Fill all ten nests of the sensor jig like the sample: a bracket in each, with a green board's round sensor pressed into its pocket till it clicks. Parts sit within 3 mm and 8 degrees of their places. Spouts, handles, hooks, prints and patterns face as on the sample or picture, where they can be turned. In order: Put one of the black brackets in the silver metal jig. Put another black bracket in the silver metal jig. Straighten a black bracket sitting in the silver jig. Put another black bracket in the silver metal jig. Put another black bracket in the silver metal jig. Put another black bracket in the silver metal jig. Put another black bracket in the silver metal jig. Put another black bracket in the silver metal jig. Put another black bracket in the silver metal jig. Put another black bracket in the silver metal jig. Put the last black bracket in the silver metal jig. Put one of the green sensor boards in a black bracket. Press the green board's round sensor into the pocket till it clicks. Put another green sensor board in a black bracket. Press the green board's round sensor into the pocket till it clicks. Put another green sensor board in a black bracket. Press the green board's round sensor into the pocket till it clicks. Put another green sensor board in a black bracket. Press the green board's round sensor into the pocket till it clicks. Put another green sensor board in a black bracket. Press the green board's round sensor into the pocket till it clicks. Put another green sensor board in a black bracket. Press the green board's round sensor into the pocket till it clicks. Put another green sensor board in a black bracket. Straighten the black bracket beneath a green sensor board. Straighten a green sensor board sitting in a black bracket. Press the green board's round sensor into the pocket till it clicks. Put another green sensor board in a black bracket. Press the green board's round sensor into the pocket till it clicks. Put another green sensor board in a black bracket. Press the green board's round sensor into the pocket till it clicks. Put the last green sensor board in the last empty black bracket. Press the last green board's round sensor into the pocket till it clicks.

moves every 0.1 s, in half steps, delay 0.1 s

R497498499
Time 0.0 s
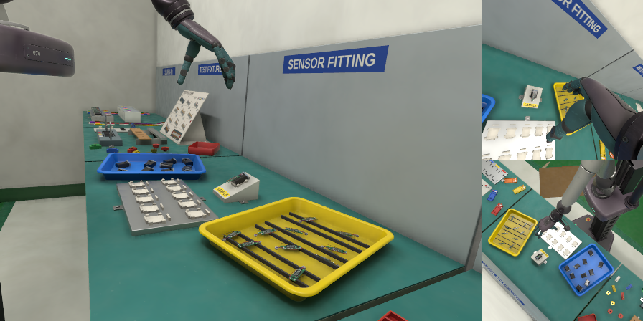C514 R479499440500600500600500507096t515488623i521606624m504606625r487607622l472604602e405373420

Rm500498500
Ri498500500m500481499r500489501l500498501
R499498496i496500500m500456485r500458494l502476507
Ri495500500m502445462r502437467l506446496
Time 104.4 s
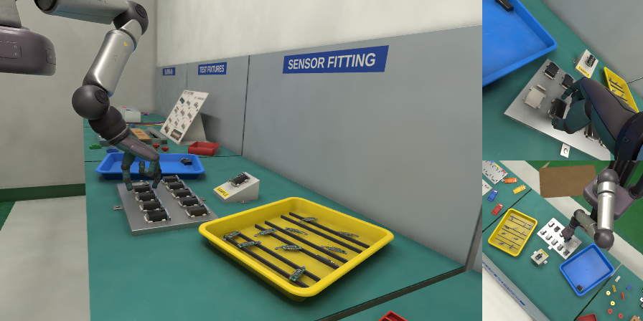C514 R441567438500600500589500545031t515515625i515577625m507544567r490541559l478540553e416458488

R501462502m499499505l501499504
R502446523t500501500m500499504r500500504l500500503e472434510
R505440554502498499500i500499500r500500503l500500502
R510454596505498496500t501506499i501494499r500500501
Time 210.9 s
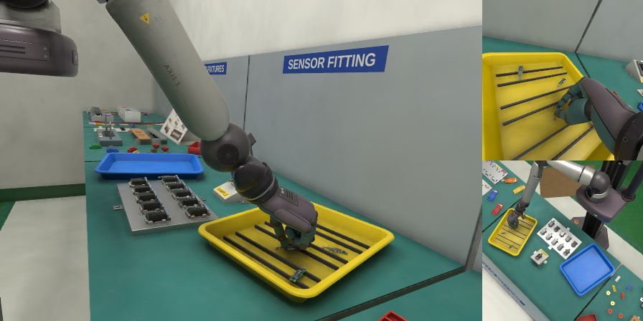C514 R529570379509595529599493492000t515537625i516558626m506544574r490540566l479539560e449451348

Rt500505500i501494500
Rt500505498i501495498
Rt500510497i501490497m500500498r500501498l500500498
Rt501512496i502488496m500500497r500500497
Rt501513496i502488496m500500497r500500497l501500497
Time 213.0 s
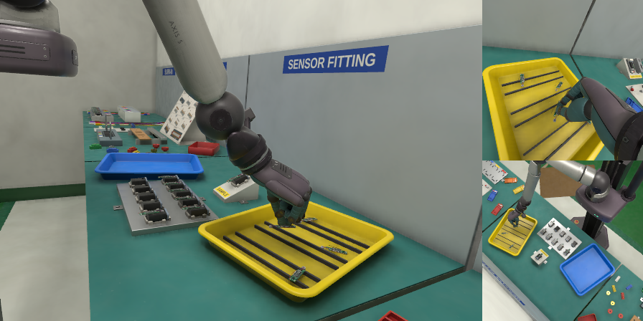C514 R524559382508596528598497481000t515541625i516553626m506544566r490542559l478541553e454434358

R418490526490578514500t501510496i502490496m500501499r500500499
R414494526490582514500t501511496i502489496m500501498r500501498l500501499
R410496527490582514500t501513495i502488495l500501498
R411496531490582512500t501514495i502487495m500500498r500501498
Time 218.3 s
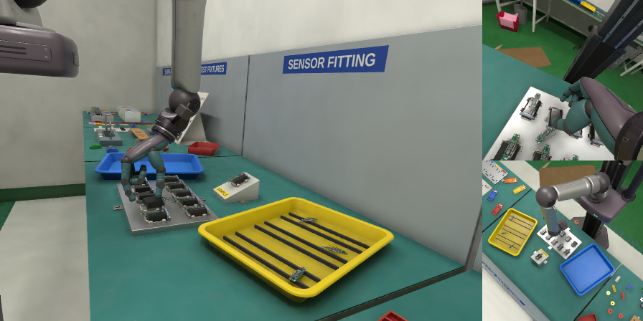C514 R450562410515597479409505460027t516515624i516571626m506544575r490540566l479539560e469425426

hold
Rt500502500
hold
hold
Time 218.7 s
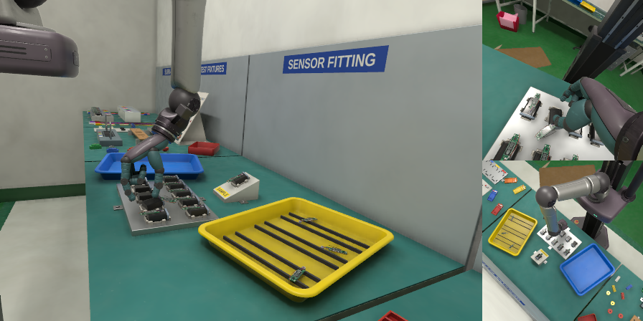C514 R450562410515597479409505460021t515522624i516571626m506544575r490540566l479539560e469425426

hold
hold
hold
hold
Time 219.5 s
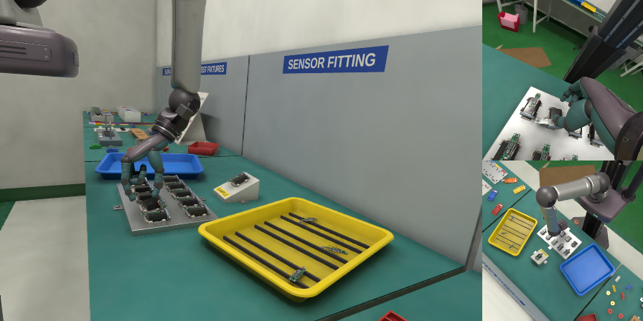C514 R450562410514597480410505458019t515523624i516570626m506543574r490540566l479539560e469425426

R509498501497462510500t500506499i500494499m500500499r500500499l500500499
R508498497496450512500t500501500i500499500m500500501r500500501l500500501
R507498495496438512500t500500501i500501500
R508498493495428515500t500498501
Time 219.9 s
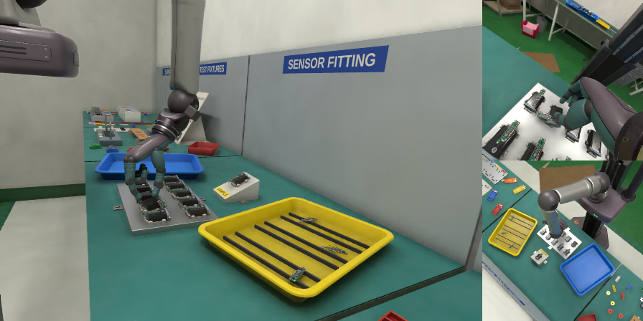C514 R452562410513597482422499438012t515528624i516565625m506543574r490540566l479539559e469425431

R511496494495420517500e474508580
R514496493495414517500
R517498494495410517500t500498500
R517498494497408514500
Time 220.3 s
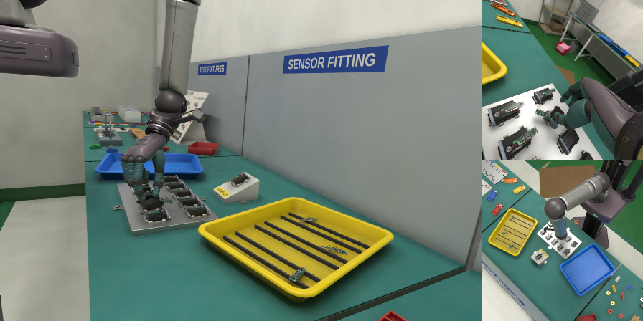C514 R454562409512598485459491409014t515527625i515567625m506543574r490540567l479539560e465427444

R518498496497408514500
R516498498497408514500t499497500
R517500500497408514500
R518500502498406511500t499497500
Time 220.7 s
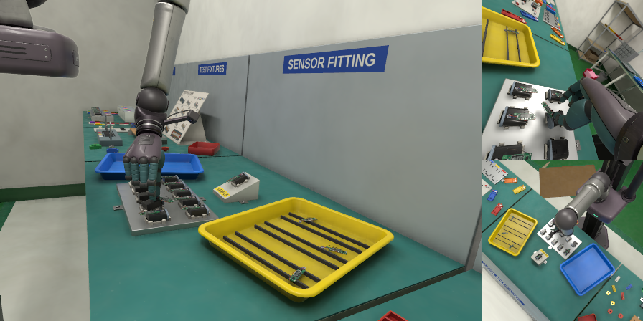C514 R457561409510599490513488402014t515526624i515567625m506543574r490540567l479539560e457429459

R516500503498406511500
R513500506499408509500
R512502508501412508500t500500501
R510502511503420508500t501501500
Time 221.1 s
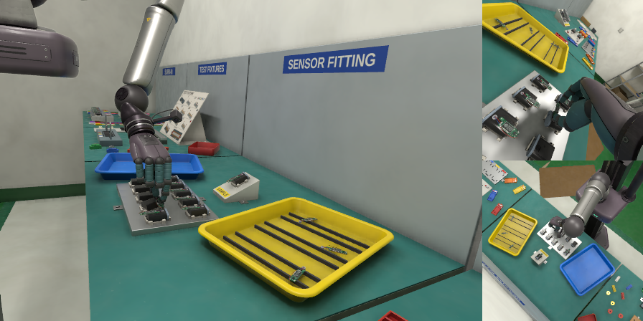C514 R460561410508599493563489423017t515524624i515567625m506543574r490540567l479539560e452434469

R508502510502430506500
R505502509503446503500t501502500
R502502506503460503500t500501500
R500500504503476501500
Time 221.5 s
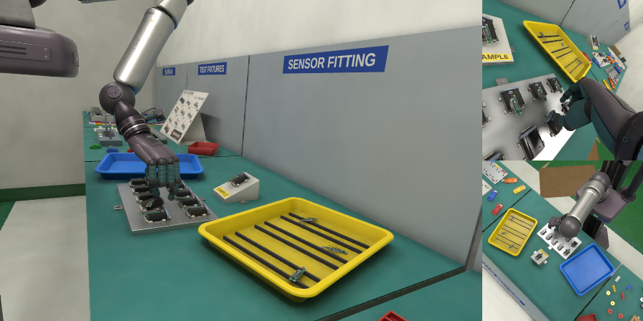C514 R461562412506600496588493453015t515526624i515567625m506543574r490540567l479539560e455439466

hold
hold
hold
R499500498500500500500
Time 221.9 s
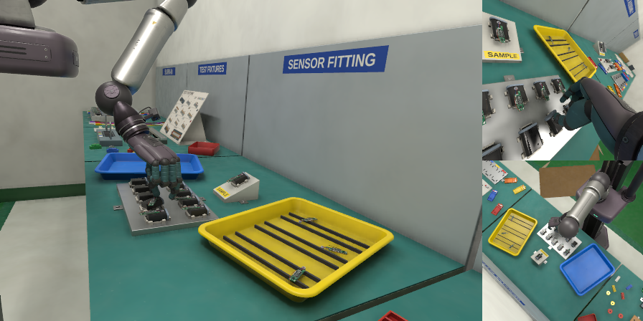C514 R461562413506600498592493460014t515526624i515567625m506543574r490540567l479539560e456441465

hold
R499502496
R499502496501502502500t500499500
R499504496
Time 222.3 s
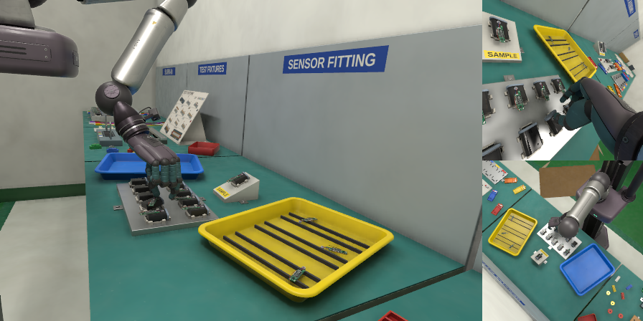C514 R461562412506600498592494460014t515526624i515567625m506543574r490540567l479539560e456441465

R499506496501504502500
hold
hold
hold
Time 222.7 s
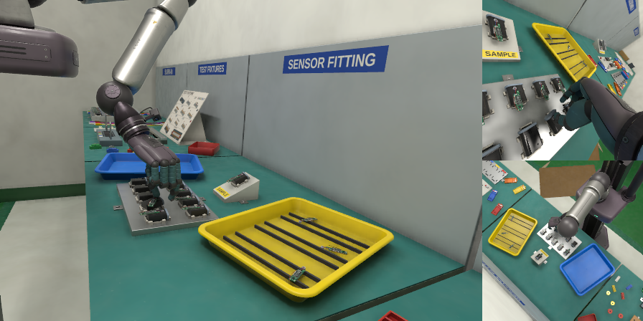C514 R461562412505600498591495459014t515527624i515567625m506543574r490540567l479539560e457441465

Rt500498501
hold
R497502499500504500500t500497501
R495504498500514500500
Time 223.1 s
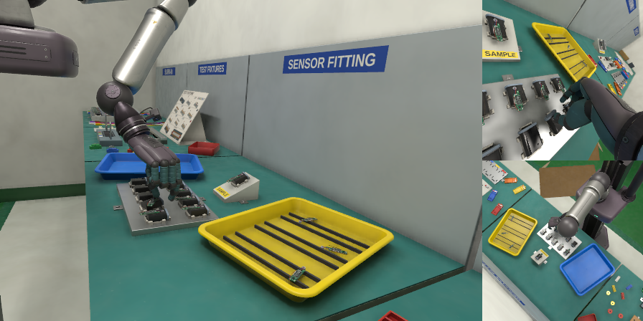C514 R461562412505600498591495459014t515527624i515567625m506543574r490540567l479539560e457440465

R494504496501526502500
R495504491501540502500
R493504488503552503500t499496501
R493504486503562503500
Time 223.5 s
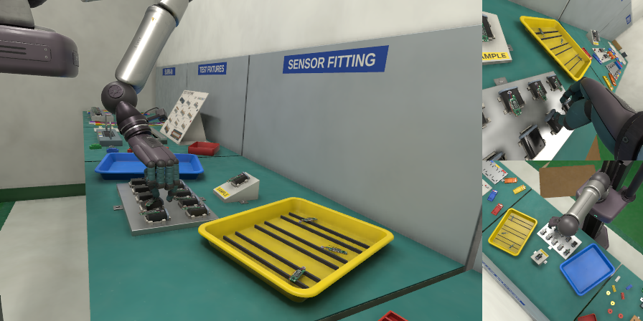C514 R460562411503600498581496441014t516527624i515567625m506543574r490540567l479539560e456436464

R490504485503570503500
R489506487503572503500
R487506488503572503500
R486506490503568503500
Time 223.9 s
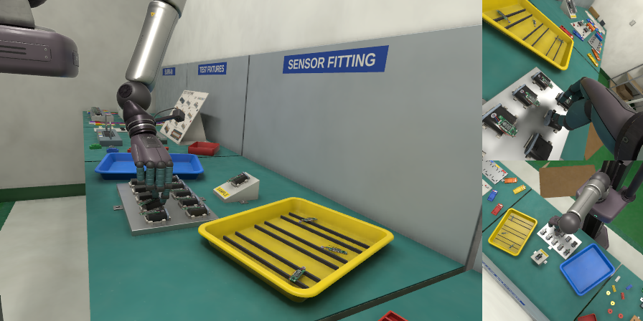C514 R459562409501600499551499414016t516524625i515567625m506543574r490540567l479539560e454431465

R486506490503562503500t498499499
R489506493503554501500
R492506496504544500500t498501499
R493506498502534499500t499502500e518490479
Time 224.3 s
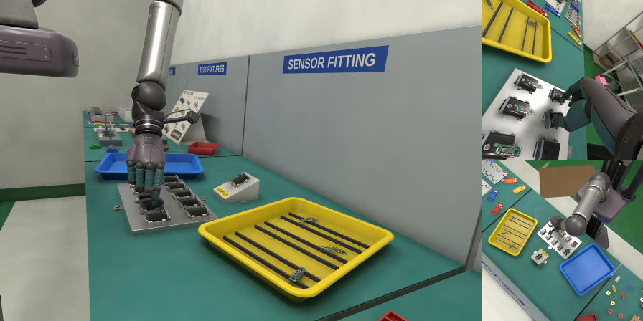C514 R457563408500600501523501403018t514522624i515567625m506543574r490540567l479539560e450431470

R495504498503522501500t500503500
R496504495500512500500
R497504497t501503500
R497504499500502500500
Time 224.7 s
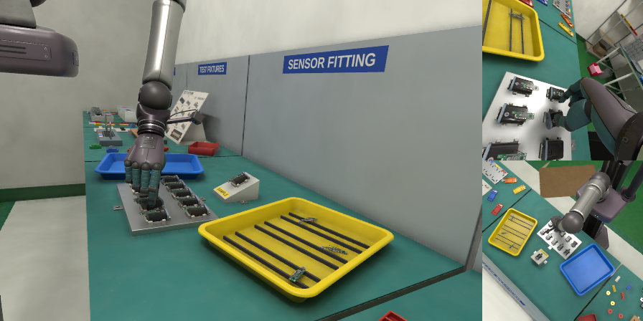C514 R457563407500600502511502401016t514525624i515567625m506543574r490540567l479539560e452429466

Rt502501500
hold
hold
R499494498499496498500
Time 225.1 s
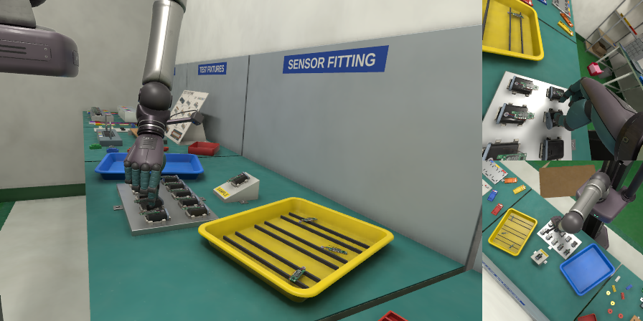C514 R457563408500600503510503401014t514526624i515567625m506543574r490540567l479539560e453429466

R498488501501490497500t501493500i499507500
R496486501500482496500t501491500i500508500e446516563
R489486500500476496500t500493500i500507500e461514544
R489492500500472496500e499500503
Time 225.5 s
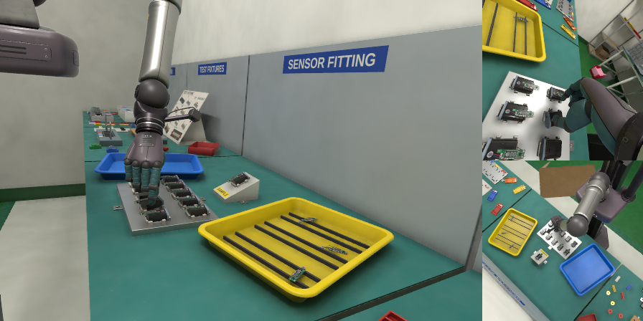C514 R456561408502600503519502402026t516519624i515575625m506543574r490540567l479539560e446431473

R490494502502466495500e536486459
R491494505504456492500e551488441
R488492509505448490500e548502446
R487492511504444488500
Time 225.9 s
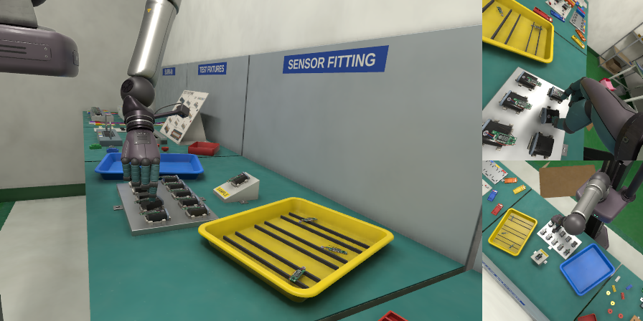C514 R455560408504600504541502409027t515518624i515576625m506543574r490540567l479539560e452429466

R487492511504446488500
R488494509503454490500
R489496506502466493500
hold
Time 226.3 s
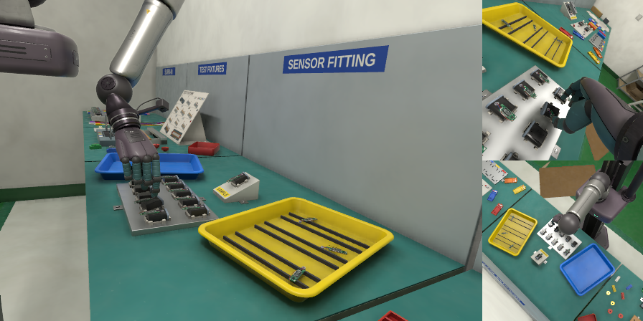C514 R453559410508599507563500423027t515518624i515576625m506543574r490540567l479539560e455433464

R496498501501492497500
hold
hold
hold
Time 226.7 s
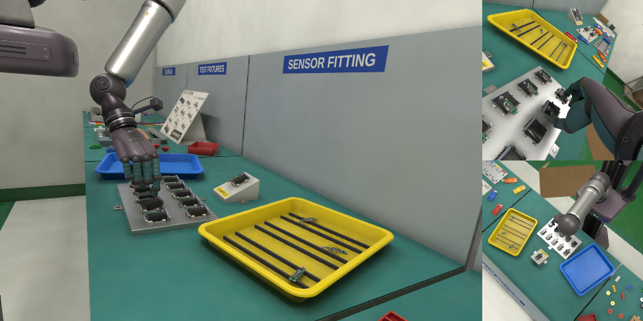C514 R453559411509599508568500426027t515518624i515576625m506543574r490540567l479539560e456436464

R503512501498502501500
R506524504499504503500
R507534506
R505534502499502503500
R503530501
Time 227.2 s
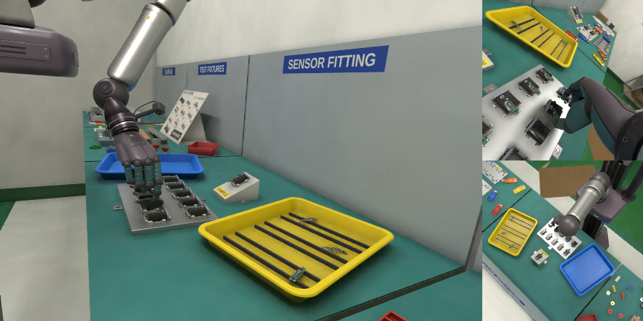C514 R454562412509599507567500425027t515518624i515576625m506543574r490540567l479539560e456438465

R502526499
R500516500
R499508498
hold
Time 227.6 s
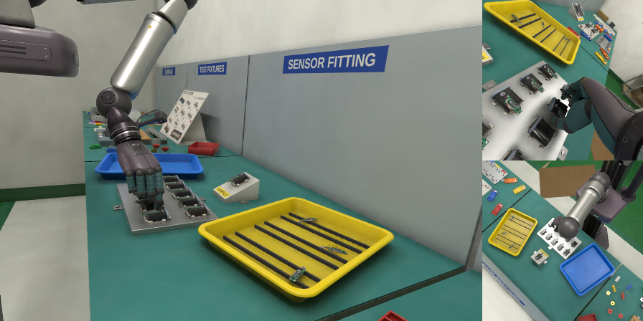C514 R454567412508599507566500425027t515518624i515576625m506543574r490540567l479539560e456442466

Rt500505500i500495500
R499500498
Rt500505500i500495500
Rt500504500i500495500
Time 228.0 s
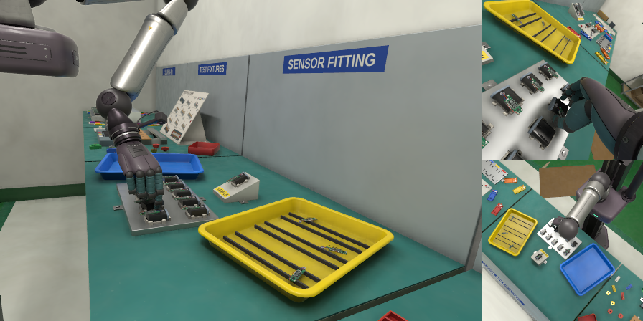C514 R454567412508599507566500425022t515521624i515572625m506543574r490540567l479539560e457443466

Rt500503500i500495500
Rt500503500i500495500
Rt500504500i500494500
Ri500499500
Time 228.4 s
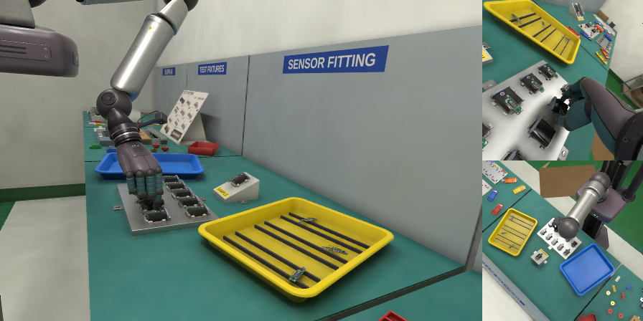C514 R454567412508599507566500425016t516525624i515569626m506543574r490540567l479539560e457443466

Rt500502500i501495499r500500499l500500499
Rt500506499i501491498m500500498r500500498l500500498
Rt501510497i502486496m500500497r500500497l501500497
Rm500500497r500500497
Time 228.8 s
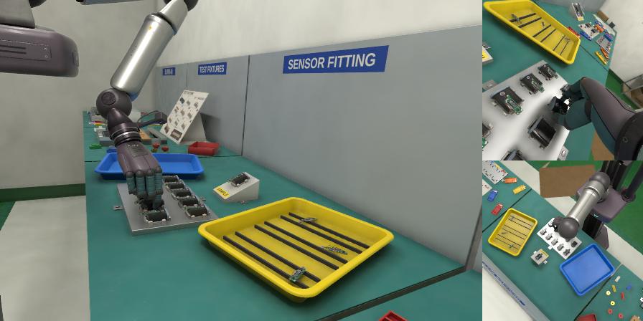C514 R454567412508599507566500425015t515526625i515569626m506543574r490540566l478539559e456443466

Rt501510497i502485496m500500497r500500497l501501497
Rt500510498m500500497r500500497
Rm500500497r500500497l500500498
Rm500500497r500500497l500500498
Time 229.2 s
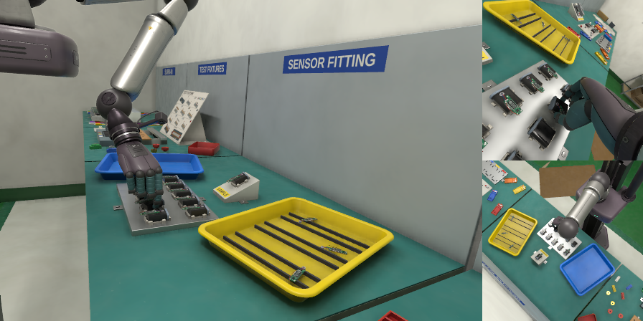C514 R454567412508599507566500425013t516528624i515568626m507544570r490540562l479540556e457443466

hold
Rm500500497r500501497l500501498
hold
R497498499500502500500m500500497l500501498
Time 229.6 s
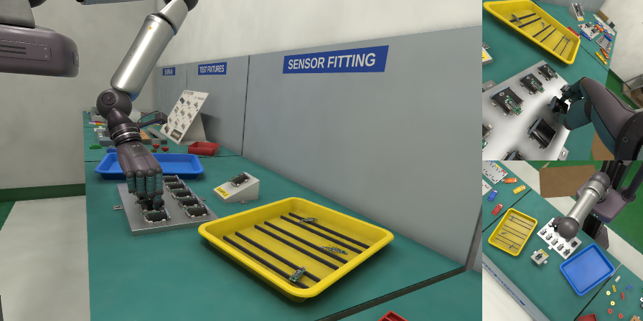C514 R454567412508599507566500425013t515528624i515568626m507544566r490540558l479540553e457443466

R499494498498504501500m500501498r500501498
R499492498497508503500
R501494497495510504500t501509498i502488497m500501499r499501499l500501499
R501496497493512505500t501506498i501492498r499502500
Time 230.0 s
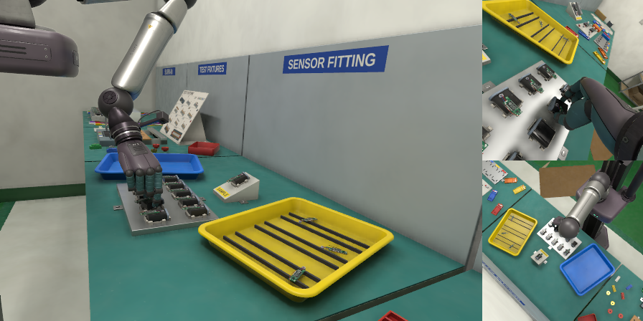C514 R454566412507600505564499423014t515527624i515567626m507545563r490542556l478541551e456441466

R499498498491514505500t501505499i501493499m500500501r500501501l500500501
R499498498491514505500m500499503r500500502l501499502
R499498498491514505500t500506499r500499502
R499498498491514505500
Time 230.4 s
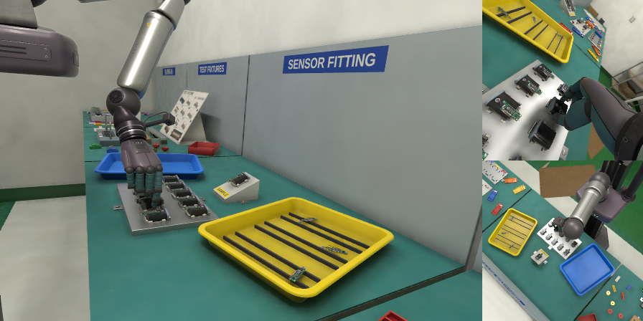C514 R454566412505600500558497418015t516526624i515567626m507544565r490542558l478541552e452439469

R499498498491514505500
R499498498491514505500
R500500500491514505500e454504543
R497500499491514505500
